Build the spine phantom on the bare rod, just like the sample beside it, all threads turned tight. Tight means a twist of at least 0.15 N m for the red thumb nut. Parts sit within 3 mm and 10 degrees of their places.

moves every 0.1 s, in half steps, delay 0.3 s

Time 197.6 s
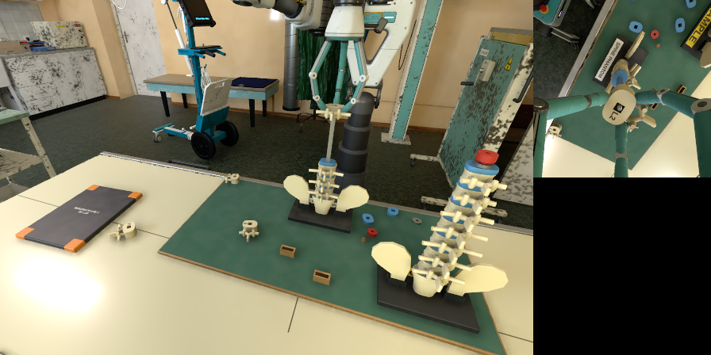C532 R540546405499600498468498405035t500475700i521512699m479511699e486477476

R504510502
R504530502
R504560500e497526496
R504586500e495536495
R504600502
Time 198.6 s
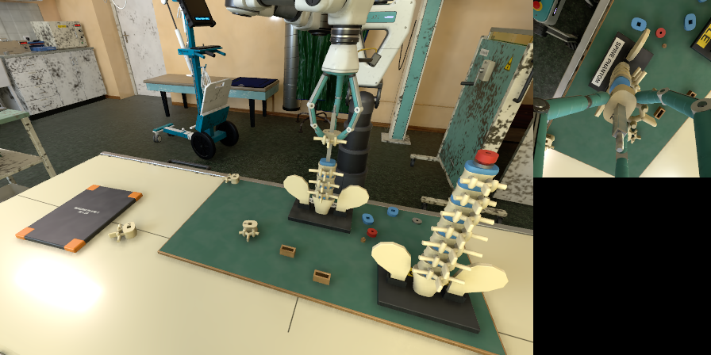C532 R540567405499600498468498405035t500476700i521512699m479512699e485486475

R504530502t500505499i495496499m504496499
Rt500500501i501500500m501500500
R502506500t500499501i501500500m499501500
Rt500498500i502500500m499501500
Rt500498500i502501500m498501500
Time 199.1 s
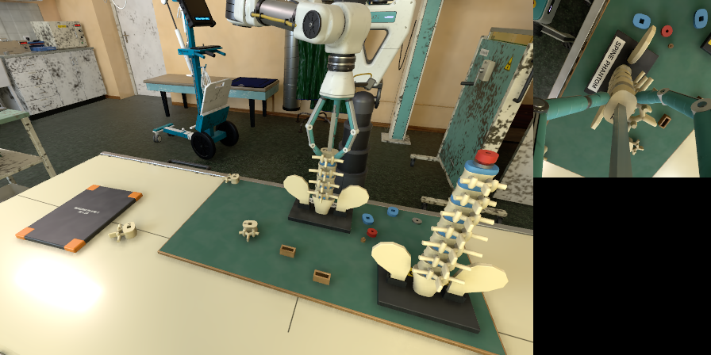C532 R540576405499600498468498405036t500476700i522513699m479512699e484491474

Rt500497500i502501500m498501500
Rt500496500i503502500m496502500
Ri501501500m497501500
hold
Rm499501500
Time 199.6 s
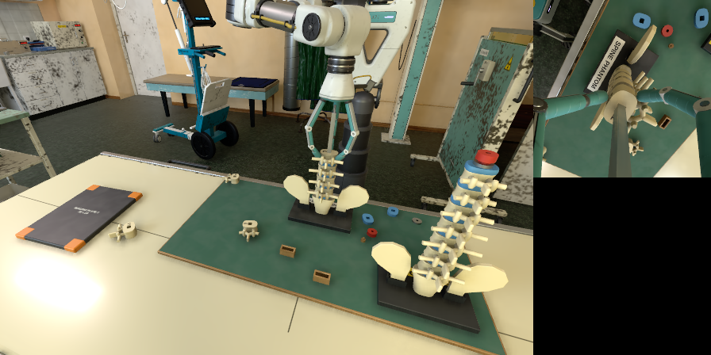C532 R540577405499600498468498405045t500471700i525514699m475514699e484491474

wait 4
R508478499
R519460492500504500500
R552454472500514500500m500501500
R590464457500526500500t500502499m502500500
R624486455500538500500t500505499i495497499m505497499e587492428
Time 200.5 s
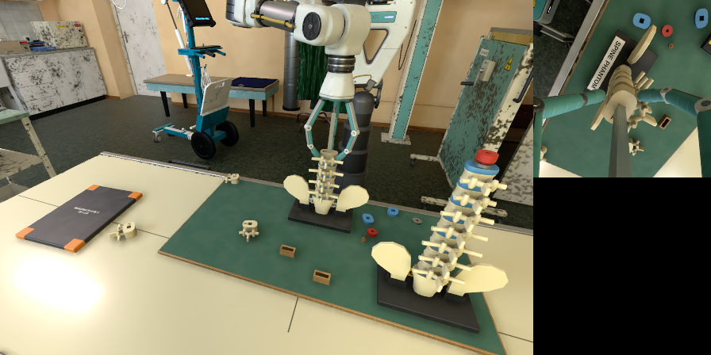C532 R540574405499600498467498406046t500470700i525514699m474515699e485490474

R641510467500548500500t500501500i499500500m501499500e596500427
R640542495500552498500
R629568520500552498500
R612594536500546498500
R600608542500542498500i501500500
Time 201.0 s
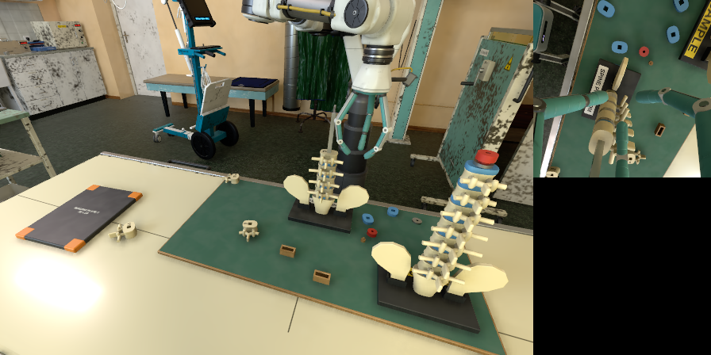C532 R562572398499600499445498417042t500472700i523514699m476514699e501489461

R592620541500536498500
R588624537500532498500
R587624527500530500500
R582618518500526500500
R571600513500520500500
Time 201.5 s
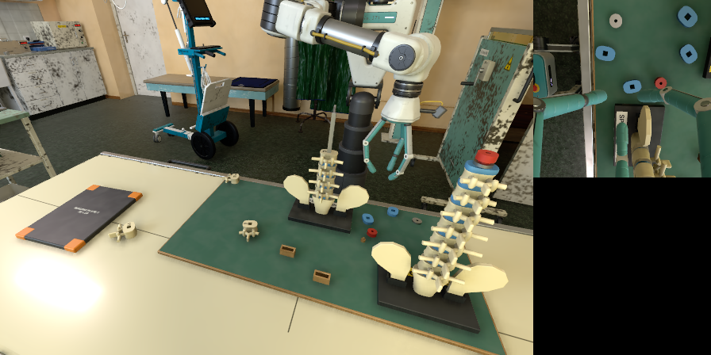C532 R584597406500600500422500438044t500472700i525514699m475514699e512500454

R556576507498516500500
R534546504
hold
hold
hold
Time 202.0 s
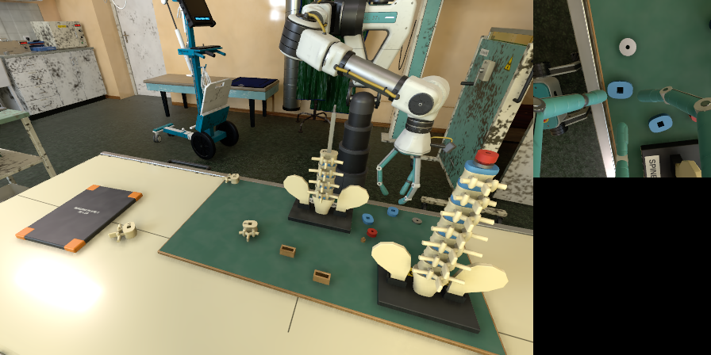C532 R596614408499600500414499448044t500472700i525514699m475514699e524512451

hold
R502520500
R504540500
R504552500
R504550500500498500500
R500542500
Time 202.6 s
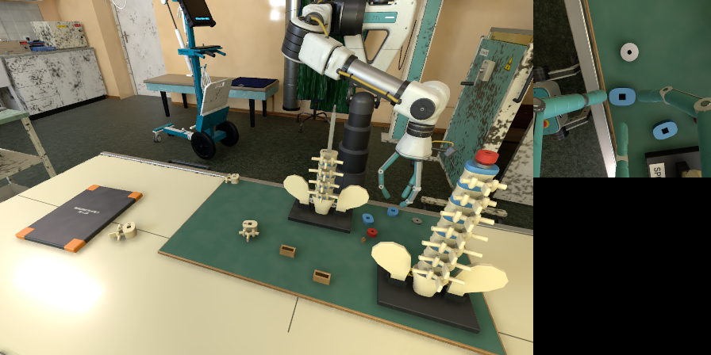C532 R596616407500600500414500449044t500472700i525514699m475514699e525514451

R502536502
R502524500
hold
hold
Rt500503500i498499500m502499500
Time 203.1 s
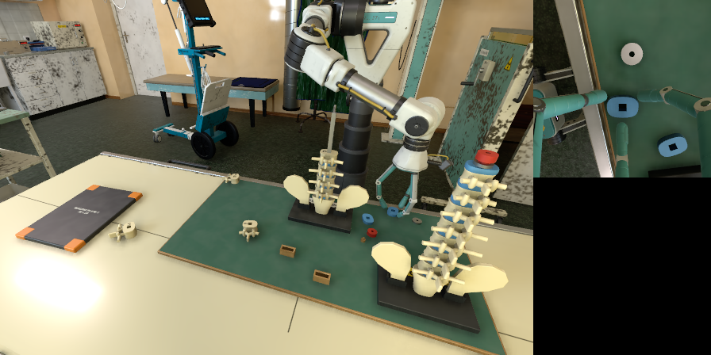C532 R596625407500600500415500448044t500472700i525514699m475514699e527519451

Rt500505500i496498500m504498500
hold
Rt500506499i496498500m504498500
Rt500506499i496498500m504498500
Rt500505500i496498500
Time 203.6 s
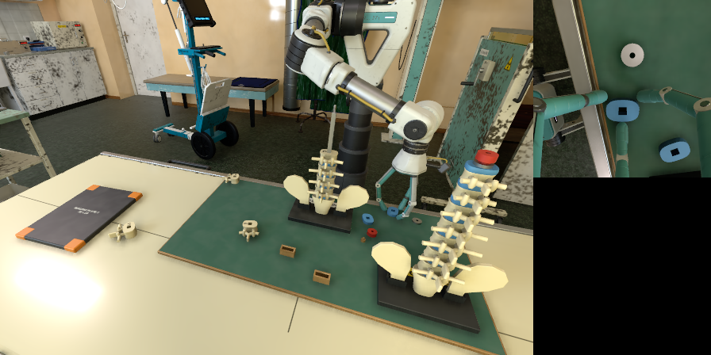C532 R597626407500600500415500448039t500474700i522513699m478513699e527520451

Rt500501499i497499499m503499499
Rt500505498i491496497m509496497
Rt500509497i486493496m514493496
Rt500510498i486493496m514492496
Rt500509498i487494496m514492496
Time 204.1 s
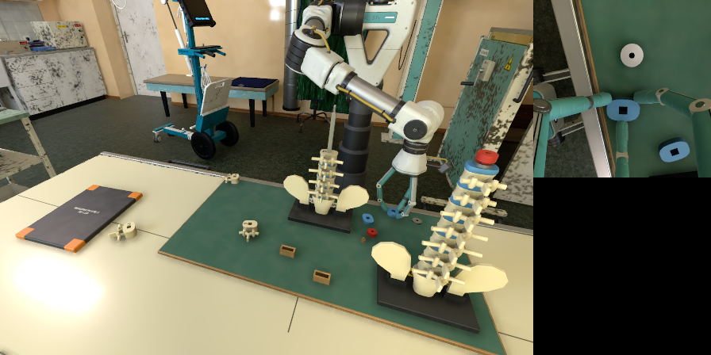C532 R597626407500600500415500448033t500478699i520511699m480511699e527520451

Ri488497497m514492496
hold
Ri488498497
hold
hold
R500478502
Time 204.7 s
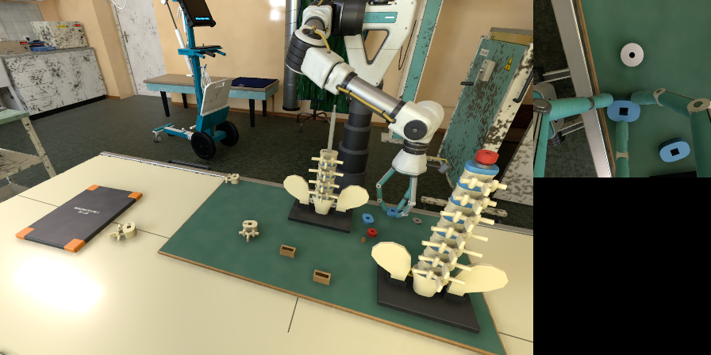C532 R597626407500600500415500448029t500480699i518509699m480512699e527520451

R498452502500504500500t500507498i487498496
R488418501500512500500
R474392501500524500500e457432503
R457372503502536500500e447420508
R443362503502544500500
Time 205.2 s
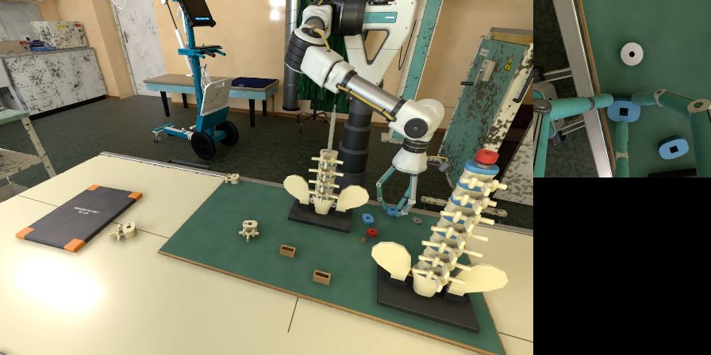C532 R596623407500600500414500449029t500481698i517510699m479512699e525516451

R437356504502550500500
R433356504502552500500
R431356504502556502500
R431358502502558502500
R431358502502560502500i488498497m516493495
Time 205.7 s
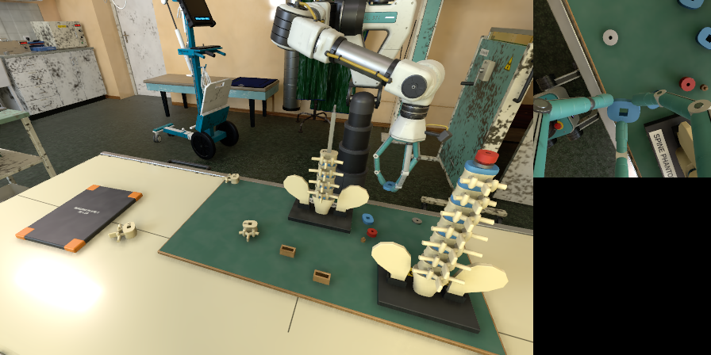C532 R585594408500600500403500477029t500481698i517510698m479511700e512499454

R429358501502560502500
R427358503502562502500e455426541
R425360503502564502500t499505499e458426543
R421364502502566502500e460426547
R415370502502568502500
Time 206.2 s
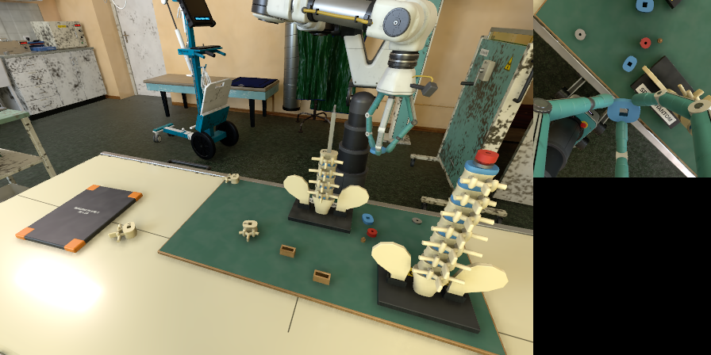C532 R570566408499600501402499518029t500481698i517511699m479512700e501484462

R401386500502566502500
R393406501502562502500
R401442502502550502500
R417472502502534502500
R449492502502518502500t499505499i489498497m517493494
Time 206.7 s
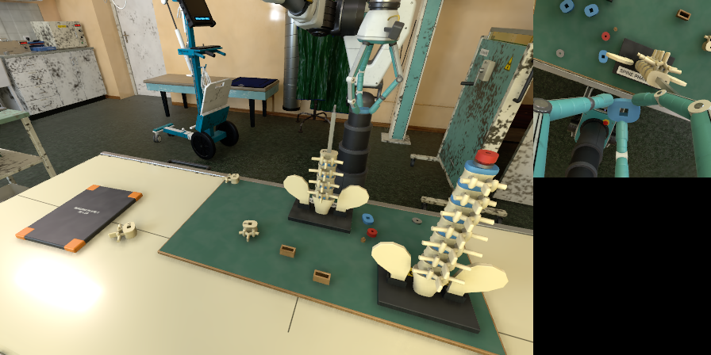C532 R554543408499600502417498556029t500481699i517511699m479512700e492471472

hold
R494498501500502502500
hold
R504498500
hold
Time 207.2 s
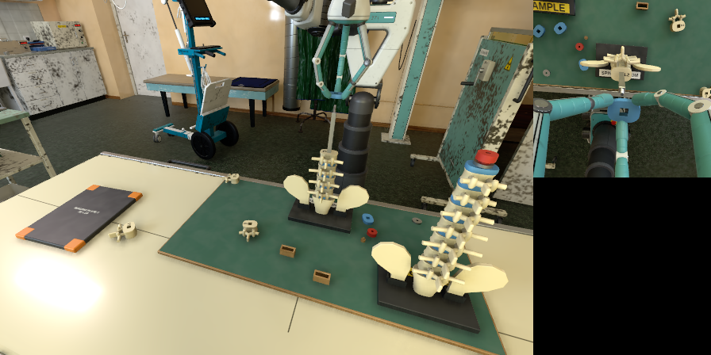C532 R540538408499600503430497571029t500481699i517511699m479512699e488470477

R504498500
R504500499
R503504490500496498500
R503510478500494496500
R503518478500494496500
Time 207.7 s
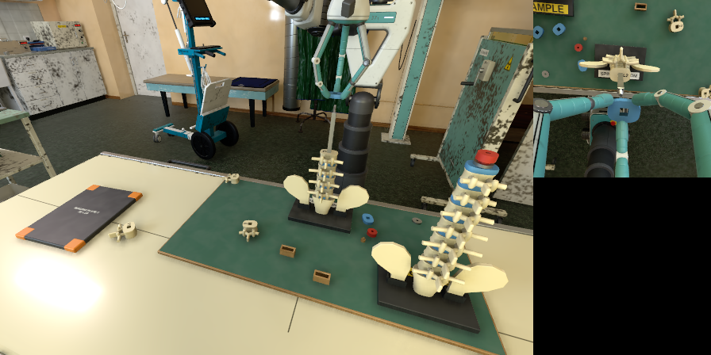C532 R540538408499600503430497571029t500481699i517511699m479512699e488470477

R502522484500496496500
R503524494
R502526500
R502528502
R504530502
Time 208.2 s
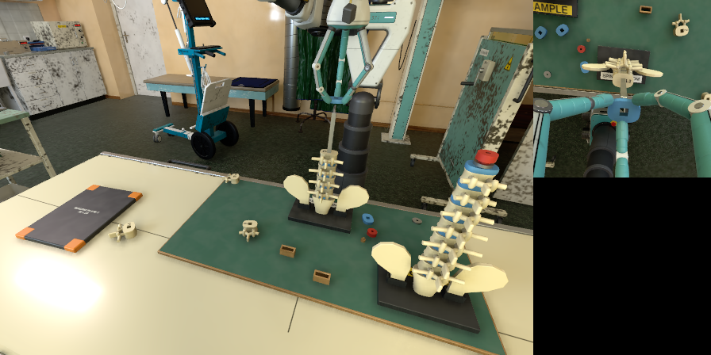C532 R540541404501600503428498569029t500481699i517511699m479512699e489473475

R504530502
R504528502
R502518500
hold
hold
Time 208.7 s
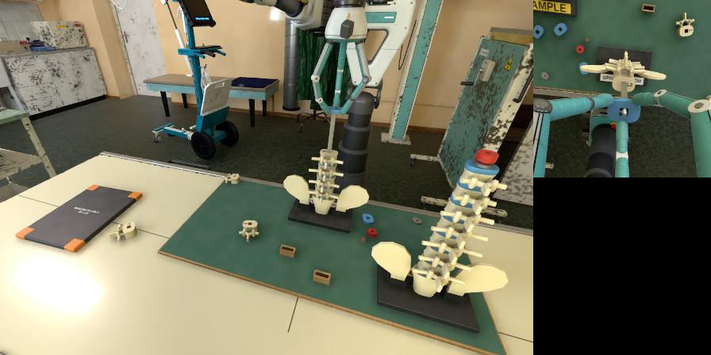C532 R540547404501600503428499569029t500481699i517511699m479512699e488476474

hold
R504522502
R504550502
R504584502e495534495
R502600500e495544493
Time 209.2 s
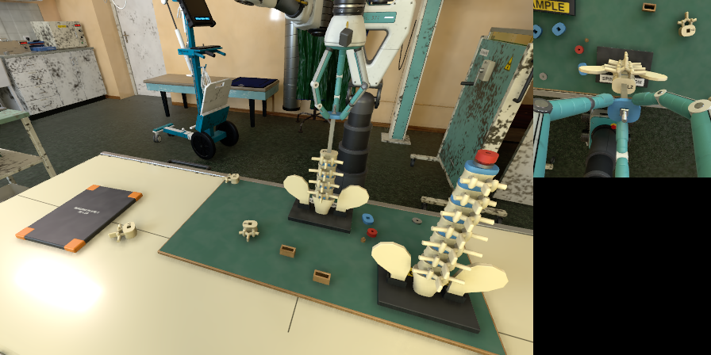C532 R540550404501600503428499569029t500481699i517511699m479512699e488477474

R502594500
R504580502
R504558502
R504544502t499503499i491499498m513495496
Rt500501500i497500500m504498499
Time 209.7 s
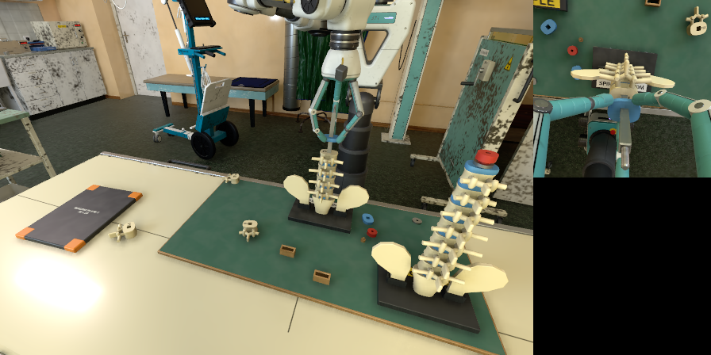C532 R540569404501600504428499569029t500481699i517511699m479512699e487485473

R502512502t500499500i501500500m499500500
Rt500499500i501501500m499500500
Rt500498500i502501500m499501500
Rt500497500i502502500m498501500
Rt500493500i505503500m496503500
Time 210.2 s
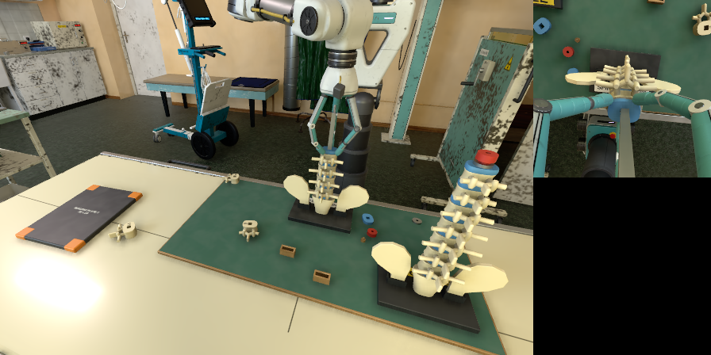C532 R540573404501600503428499569032t500480699i519511699m478513699e487487473

R504498500t500493500
Ri504502500m499501500
hold
hold
hold
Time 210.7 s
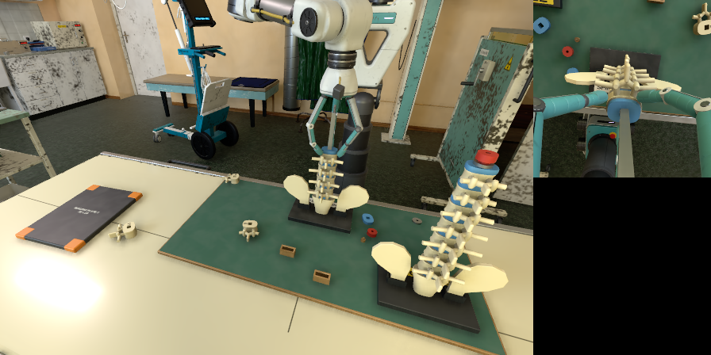C532 R540573404501600503428499569045t500472699i524514699m474515699e487488473

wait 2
R490480503
R471466507500504500500
R428460513500510500500
R389470521500516502500
R356486525500522502500
R344498527500524502500e436504581
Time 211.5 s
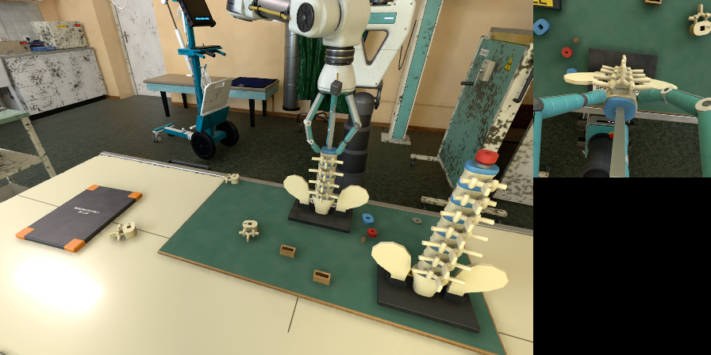C532 R536570405501600503429499570045t500471699i525515699m475515699e484486475

R341510531500526502500e442510578
R341518531500526502500e446512578
R343528531500526502500e455520569
R343536529500528502500e462524566
R347544528500528502500
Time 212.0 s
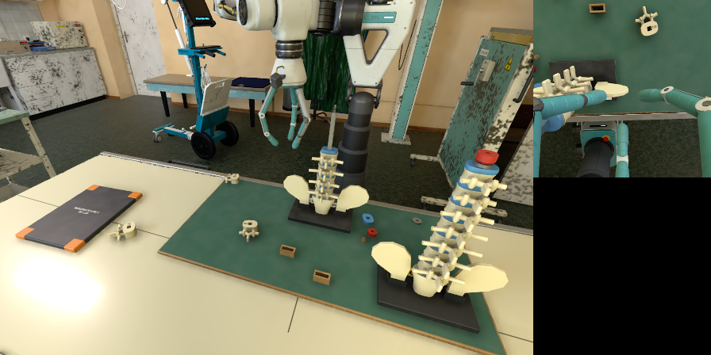C532 R506570410501600503441499581045t500471699i525515699m475515699e472487491

R349550528498530502500
R354558526498530502500
R356566527500532502500
R358574525500534502500
R362582523500536504500
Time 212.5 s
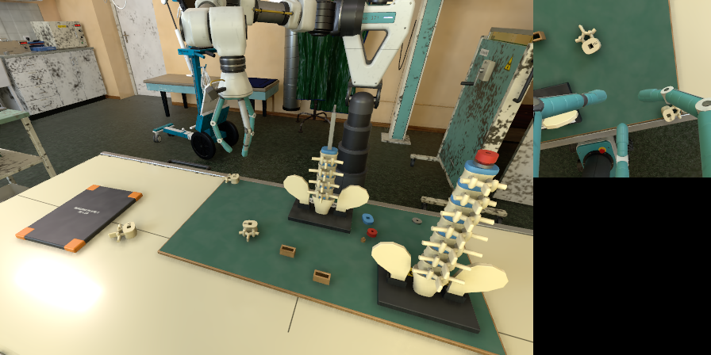C532 R474579415502600502459499591045t500471699i525515699m475515699e465492502

R366588522498538504500
R371594520498540504500
R377598515498544504500
R388600510498546504500
R411590505498544504500
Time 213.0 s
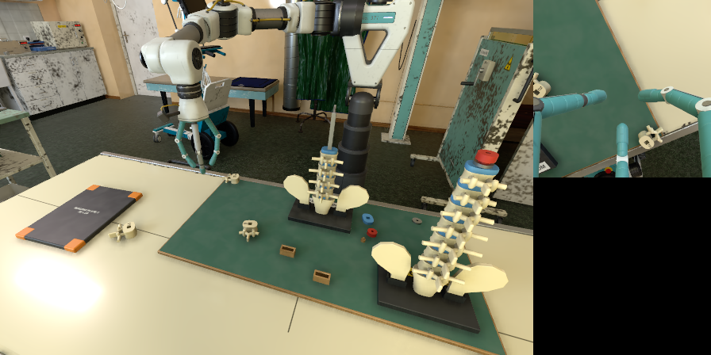C532 R443598420501600501486499599045t500471699i525515699m475515699e464502504

R433572502498538504500
R462542501
R484518500498514502500
hold
R504498502
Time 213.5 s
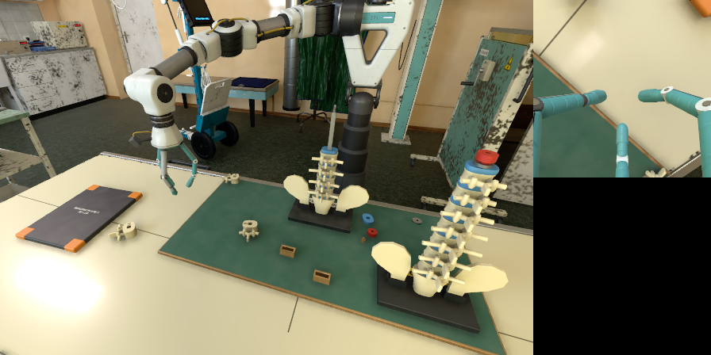C532 R427613420501600500511499599045t500471699i525515699m475515699e469514496

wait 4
R506494503
hold
hold
R503494504
hold
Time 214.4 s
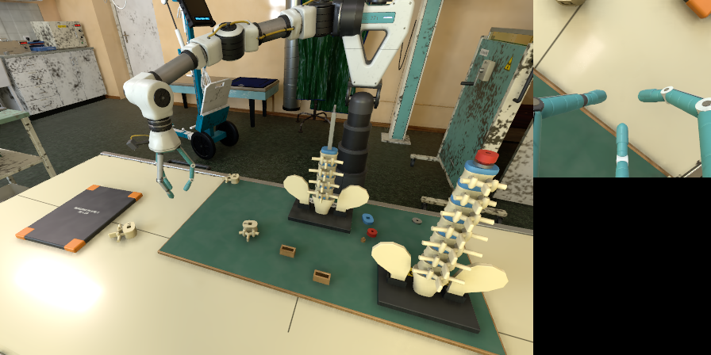C532 R427614420500600500513500599045t500471699i525515699m475515699e470515496

hold
hold
B504499500
B514495500
R504498500 B528489500
B541483500
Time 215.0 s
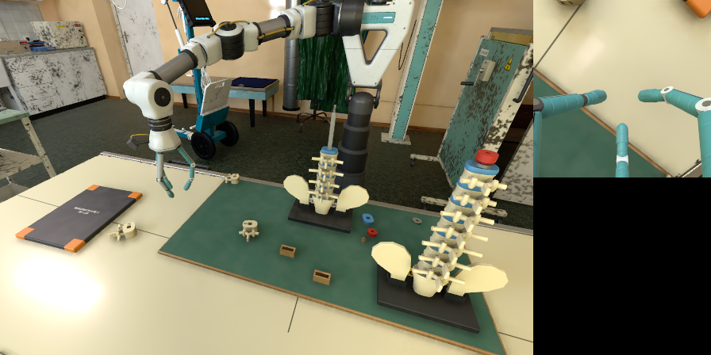C532 R427614420500600500513500599045t500471699i525515699m475515699e469515495

B551479500
B556478500
B555479500
B549482500
B538486500
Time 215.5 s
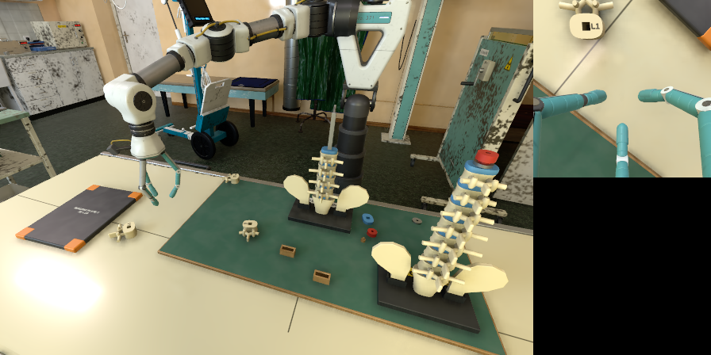C532 R414614406500600500513500599045t500471699i525515699m475515699e455515478

B524491500
hold
hold
hold
hold
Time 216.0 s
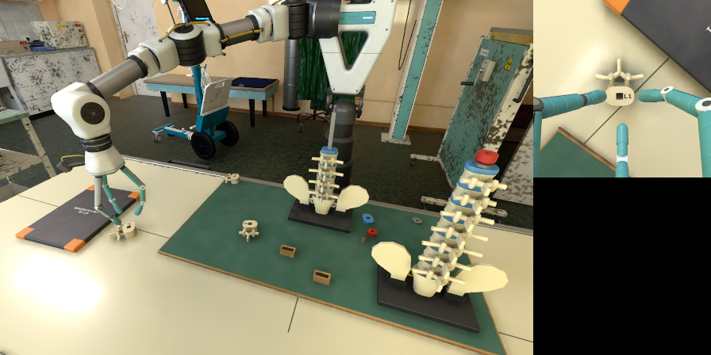C532 R399615389501600500513500599045t500471699i525515699m475515699e442514465

hold
hold
hold
hold
hold
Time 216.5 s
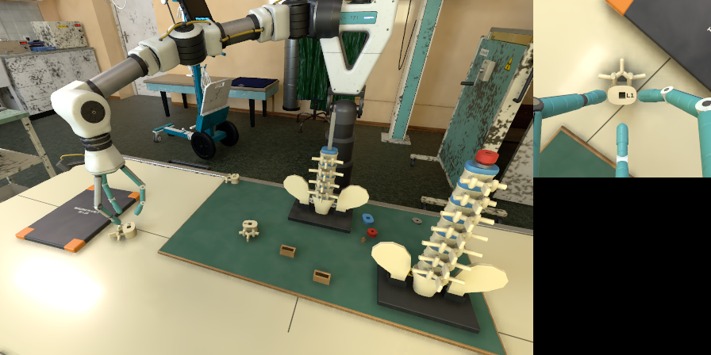C532 R400614390500600500513500599045t500471699i525515699m475515699e443515465

hold
R502518500
R502538498500498502500
R502550498
R502546498
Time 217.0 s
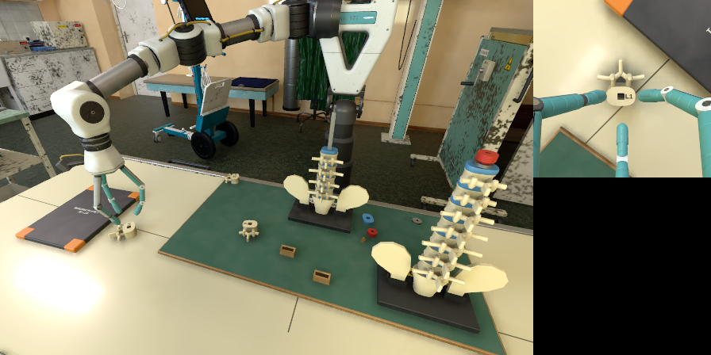C532 R400614390500600500513500599045t500471699i525515699m475515699e443515465

R502538500
R504532502
R504522502
hold
hold
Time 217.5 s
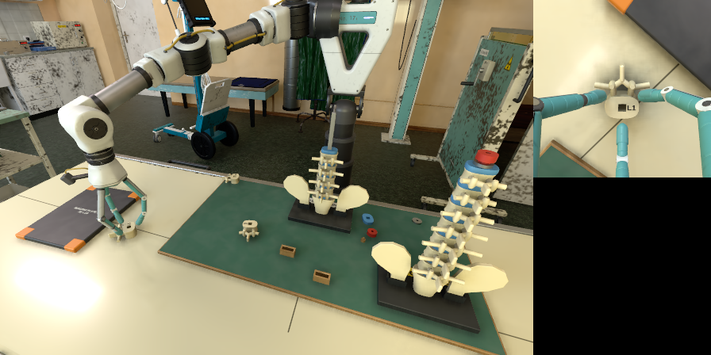C532 R400624389500600500512500599045t500471699i525515699m475515699e447522461

R506496503500500500500t500501500i499499500m502499500
Rt500504500i497498500m504497500
hold
Rt500504500i497498500m504497500
Rt500504500i497498500m504498500
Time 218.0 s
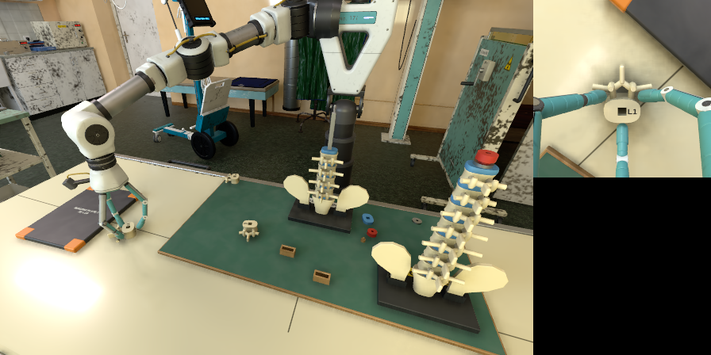C532 R399626389500600500512500599042t500473699i524514699m476514699e449524459

Ri497498500m504498500
Rt500501500m503498499
Rt500505498i492495497m508495497
Rt500509497i487492495m513492495
Rt500510497i486492496m513492496
Rm513493496
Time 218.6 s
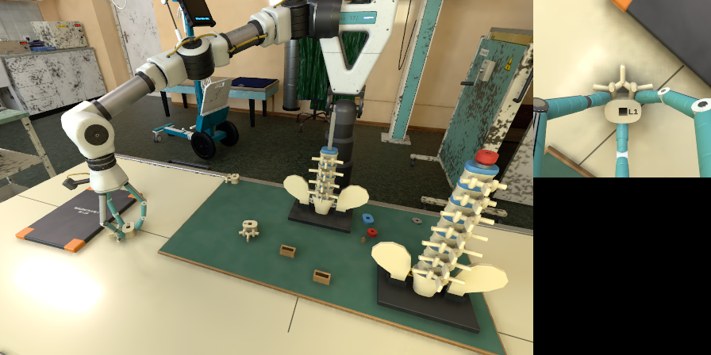C532 R399626389500600500512500599036t500476699i522513700m480512700e449524459

Ri487494497
Ri487494496
hold
hold
R505472505500498500500
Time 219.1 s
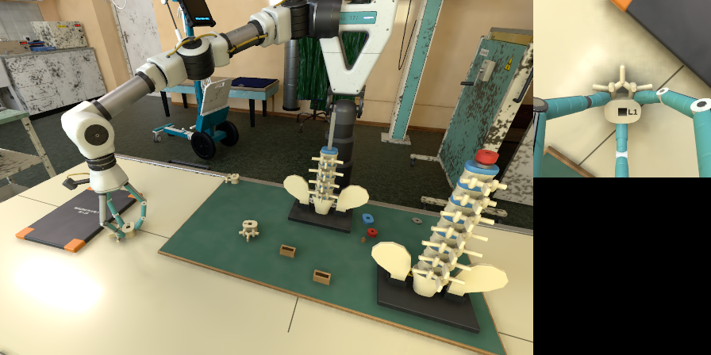C532 R399626389500600500512500599033t500477698i521512699m480511699e449524459

R511448505500496500500
R533418508500490500500
R563404514500484500500
R594396520500478500500
R614396524500476500500
R630398526500476500500
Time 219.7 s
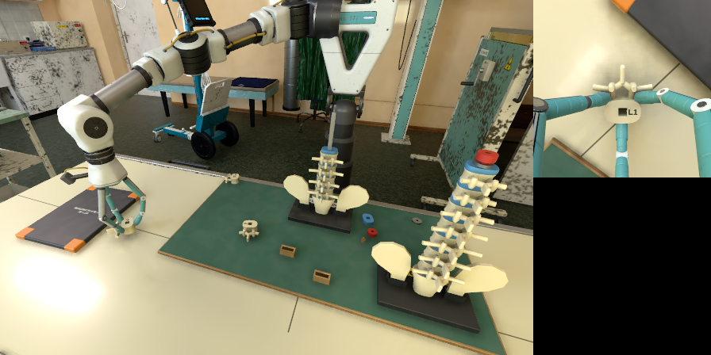C532 R402618389500600500509500600033t500477698i521512699m480511699e442515466

R636402527500476500500
R640404527502476500500
R640408527502478500500e488456535
R642410525502478498500e493458525
R642412527502478498500e496462518
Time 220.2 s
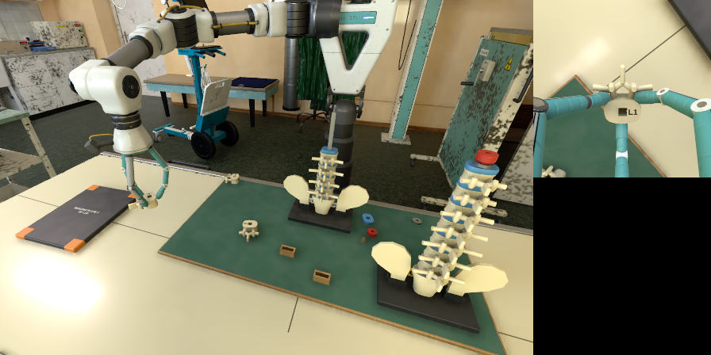C532 R424599394499600499493501600033t500477698i521512699m480511699e434501481

R644410526502478498500e499466510
R644412526502478498500e502466498
R642414525502478500500e505466491
R642414525502478500500e508466483
R642416527500476500500e513464473
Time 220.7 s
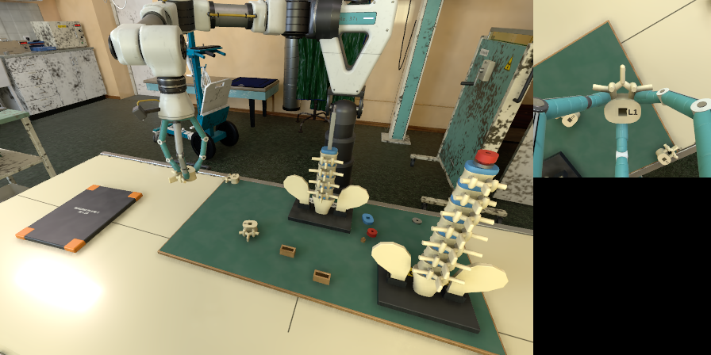C532 R455579399499600499476500597033t500477698i521512699m480511699e434493485

R642416527500476500500
R642416527502476498500
R644416528502478498500
R644416528502478500500
R642416527502478500500e538452440
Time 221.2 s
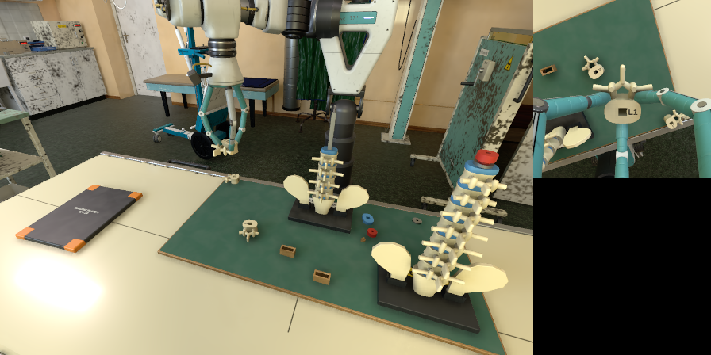C532 R480564404498600499462500593033t500477698i521512699m480511699e436485479

R642416527500476500500e544446439
R641416529500476500500e550446436
R639416529500476500500e556446434
R636420529502478500500e560446435
R616432524502480500500e555452446
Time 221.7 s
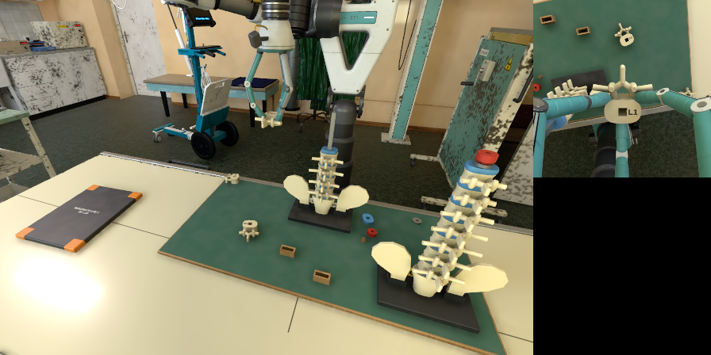C532 R508548409498600499448499586033t500477698i521512699m480511699e445474466

R592446521502484500500
R557466515
R529482510500494498500
R510492503500498498500
hold
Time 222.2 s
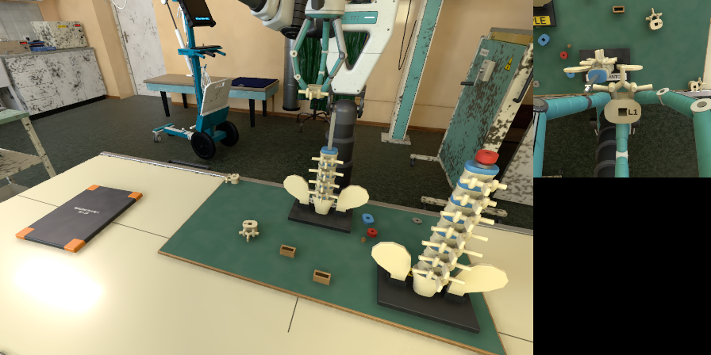C532 R532534414497600500437498577033t500477698i521512699m480511699e456465455

hold
hold
hold
hold
R502500500
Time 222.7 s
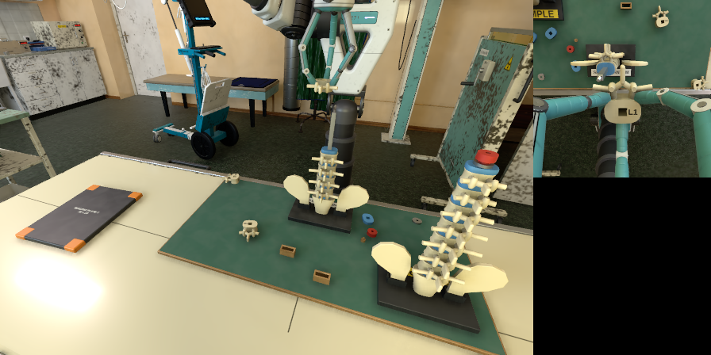C532 R534533415498600500435499576033t500477698i521512699m480511699e457464454

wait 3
R514506486
R524512469502500500500
R534518454
R536520450
R529520461
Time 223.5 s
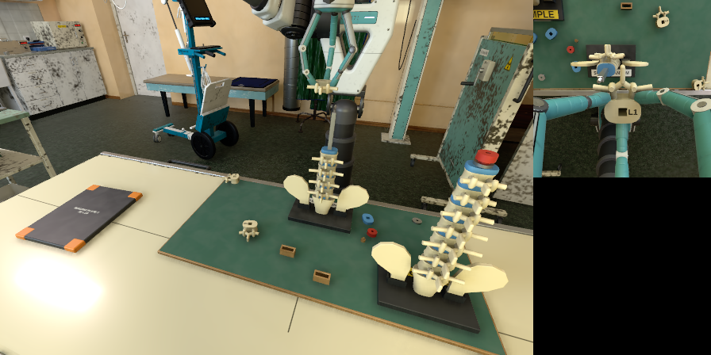C532 R536534412498600500435499576033t500477698i521512699m480511699e458465453

R519520476500498500500
R511524489
R506528497
R504530500
R504532500
